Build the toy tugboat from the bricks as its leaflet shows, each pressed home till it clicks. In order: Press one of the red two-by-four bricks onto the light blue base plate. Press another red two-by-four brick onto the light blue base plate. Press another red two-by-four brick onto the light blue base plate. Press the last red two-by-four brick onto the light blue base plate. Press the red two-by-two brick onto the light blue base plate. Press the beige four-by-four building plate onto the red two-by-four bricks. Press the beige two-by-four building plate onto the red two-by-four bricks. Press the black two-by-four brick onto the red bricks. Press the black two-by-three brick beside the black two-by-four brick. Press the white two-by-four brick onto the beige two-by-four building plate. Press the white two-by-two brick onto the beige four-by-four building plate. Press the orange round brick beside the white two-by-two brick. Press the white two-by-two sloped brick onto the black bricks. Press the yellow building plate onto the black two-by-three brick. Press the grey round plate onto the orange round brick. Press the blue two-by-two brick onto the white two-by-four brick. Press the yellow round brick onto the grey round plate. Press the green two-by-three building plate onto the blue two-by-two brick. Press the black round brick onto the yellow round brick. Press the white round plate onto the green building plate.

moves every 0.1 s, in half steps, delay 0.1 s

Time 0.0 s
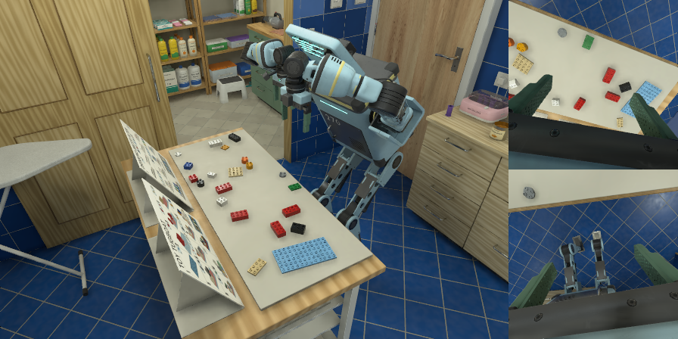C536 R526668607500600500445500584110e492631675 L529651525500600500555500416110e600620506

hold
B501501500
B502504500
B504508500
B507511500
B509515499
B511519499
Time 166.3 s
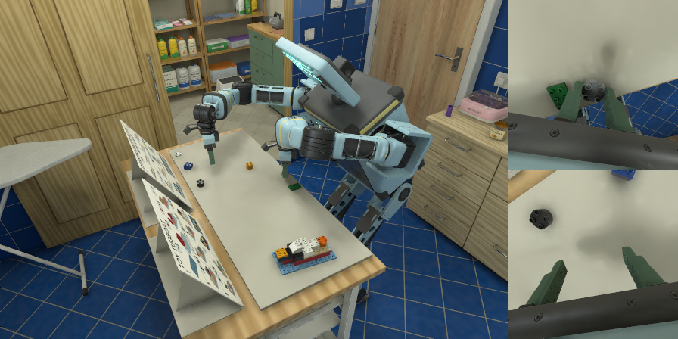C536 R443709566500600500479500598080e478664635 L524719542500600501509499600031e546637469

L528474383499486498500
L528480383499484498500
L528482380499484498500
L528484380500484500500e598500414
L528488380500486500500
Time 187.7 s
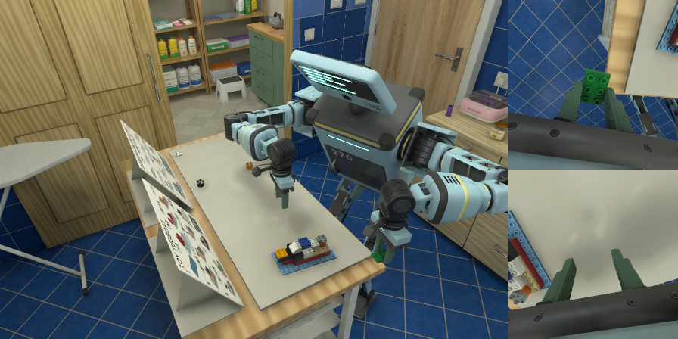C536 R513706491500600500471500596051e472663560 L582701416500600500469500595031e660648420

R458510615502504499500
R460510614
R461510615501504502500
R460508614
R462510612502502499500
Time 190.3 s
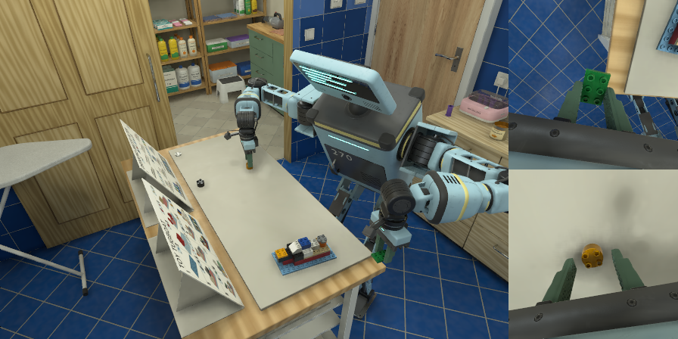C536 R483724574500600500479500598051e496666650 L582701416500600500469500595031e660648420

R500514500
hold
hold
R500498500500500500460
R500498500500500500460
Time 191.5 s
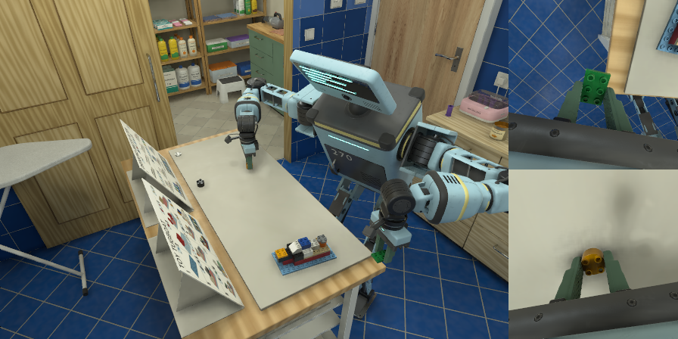C536 R483727573500600500479500598030e496666650 L582701416500600500469500595031e660648420

R503476493
R512460475
R520450452
R530448425500498500500
R538452405500496500500
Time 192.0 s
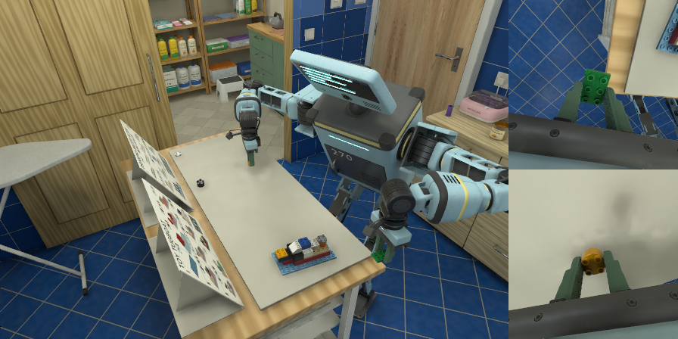C536 R487716563500600500479500598030e487667641 L582701416500600500469500595031e659648420

R545462393
R547470389500496500500e425492362
R548476388e442482358
R548478388499498498500
R549484385499496498500
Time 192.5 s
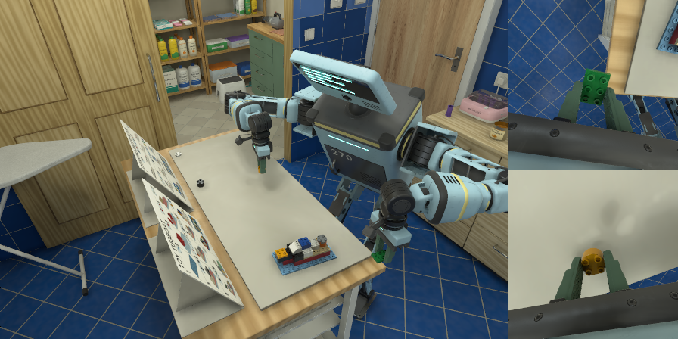C536 R499708536499600501476499597030e471665611 L582700416500600500469500595031e659648420

R547488386
R547488386498496501500e501484362
R549488385e513480369
R549492385499496498500e525488372
R548494383499496498500e534492378
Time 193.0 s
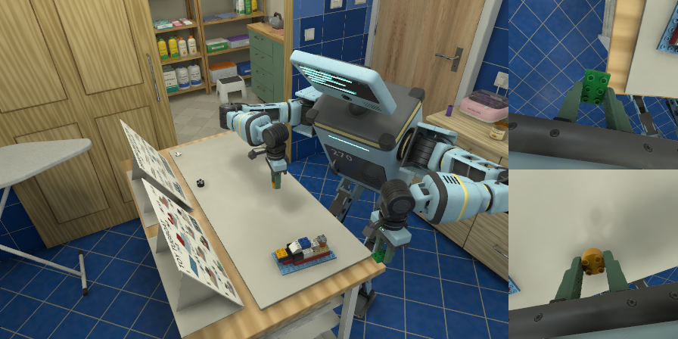C536 R514704502500600501473499596030e470661565 L582701416500600500469500595031e659648420

R549496385e541494388
R549496385498496501500e552490390
R549498385
R549502385497496500500
R548504383497496500500
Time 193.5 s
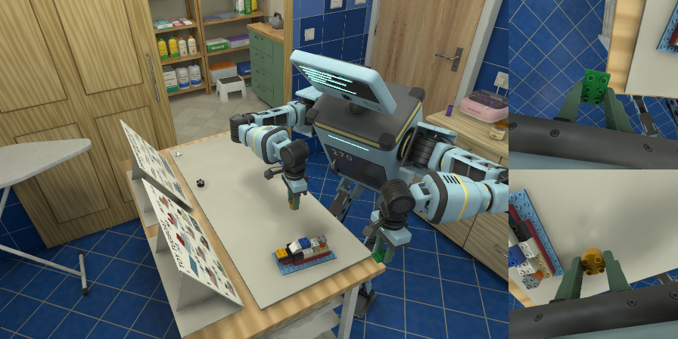C536 R528704471500600501470499595030e486659535 L582701416500600500469500595031e659648420

R545506387
R540508401498496501500
R533508418
R520510445497498500500
R509510467
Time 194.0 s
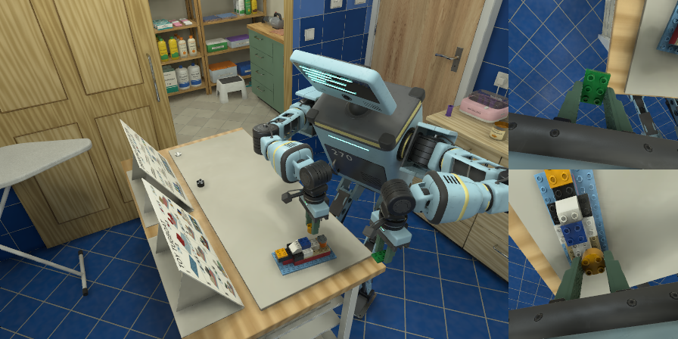C536 R539706447500600501468499595030e505659517 L582701416500600500469500595031e659648420

R501508487
hold
hold
R499500498
hold
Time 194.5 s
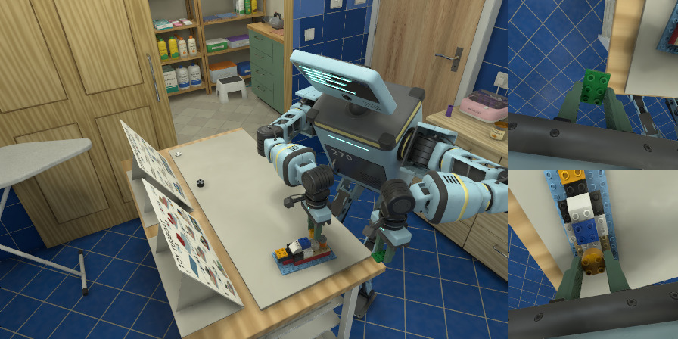C536 R539707446500600500468500595030e507660516 L582701416500600500469500595031e660648420

R500500500
hold
R500506497
R501512494
R499516496
R499516498
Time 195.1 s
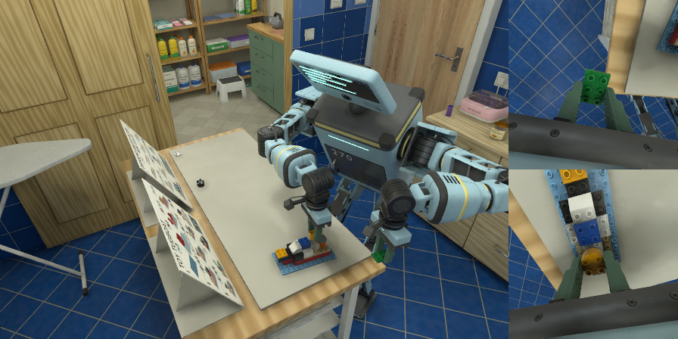C536 R539709445500600500468500595030e507661516 L582701416500600500469500595031e660648420

R497516500
R497514500
R497516502
R498518504
R500512500
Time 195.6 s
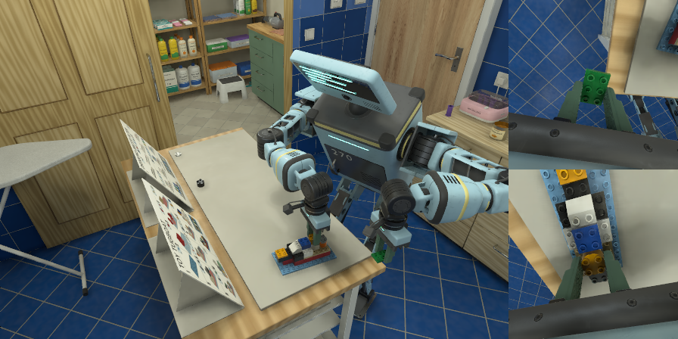C536 R538713445500600500468500595030e507663516 L582701416500600500469500595031e660648420

R501504494
R501502492
hold
R502512499
R501522502
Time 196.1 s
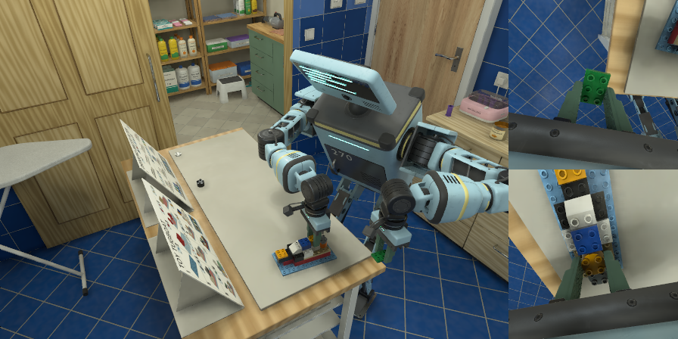C536 R538713444500600500468500595030e507664516 L582701416500600500469500595031e660648420

R500528503
R500528503
R501530502
R501528502
R501516502
R500506503
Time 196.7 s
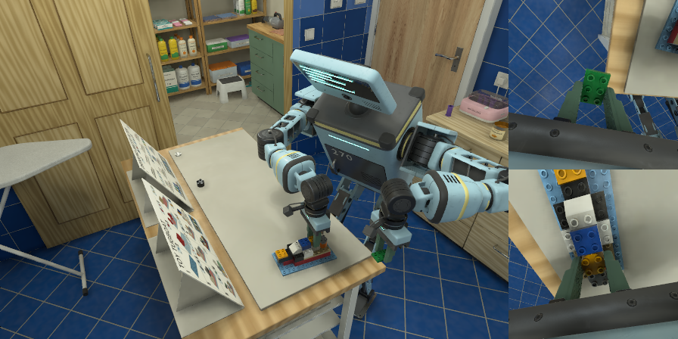C536 R538714444500600499468501595030e507664516 L582701416500600500469500595031e659648420

R500502503
hold
hold
R501502502503500500514
hold
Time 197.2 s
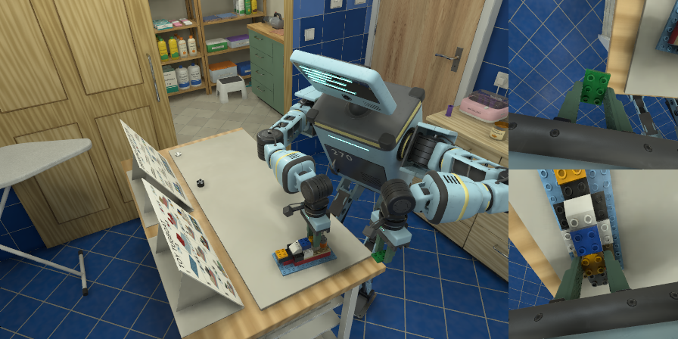C536 R538714445500600500468500595040e507664516 L582701416500600500469500595031e660648420

hold
hold
R500494500
R500482500
R500470500
R500464500
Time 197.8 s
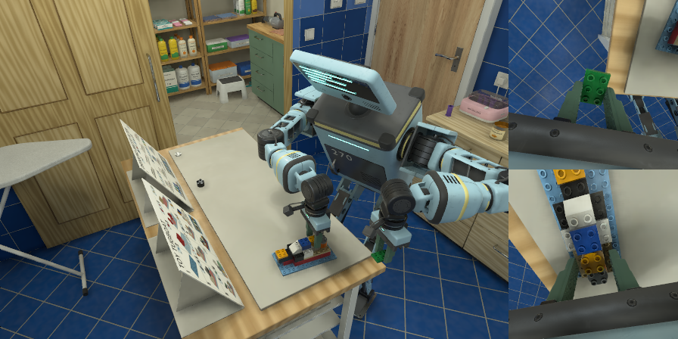C536 R538712445500600500468499595044e507662516 L582701416500600500469500595031e660648420

R495466506500502500500 L497498502
R483478517500506500500 L487492506
R463490534500510500500 L472488515
R444496552500516500500 L450490526
R428498568500520500507 L426494537
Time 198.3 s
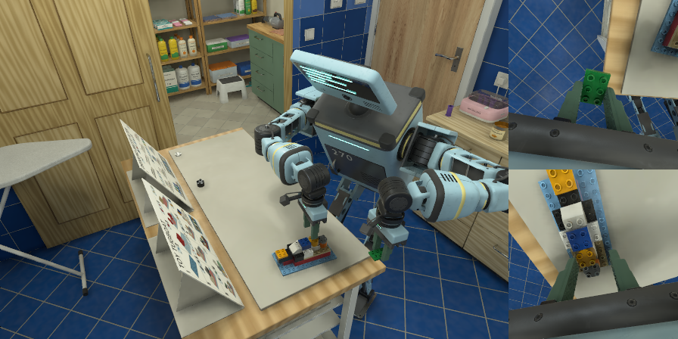C536 R533706450500600500473500596044e499660522 L578699418500600500469500595031e653646420

R417500580500524500500 L407498546500498500500
R411502585500526500500 L398502550e399478505
R410504588502526499500 L395506552e392480513
R412504587502526499500 L395510552500498503500e392490517
R411506585500526500500 L396516551e394496523
